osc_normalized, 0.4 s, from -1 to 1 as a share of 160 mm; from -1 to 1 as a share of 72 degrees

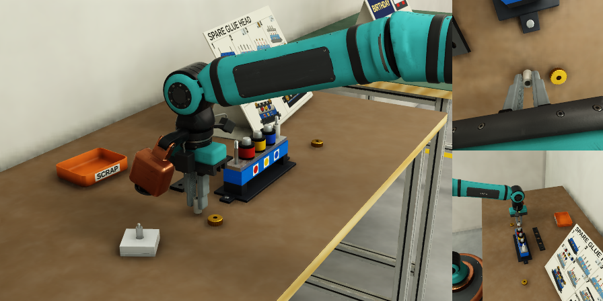R 592 -104 28, 0 0 -100, -97 24 0, 15. Camera 205 878 573, 29 -87 -39, -95 -31 -1

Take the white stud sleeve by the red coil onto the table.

[0.002, 0.000, -0.003, 0.000, 0.000, 0.000, 0.46]
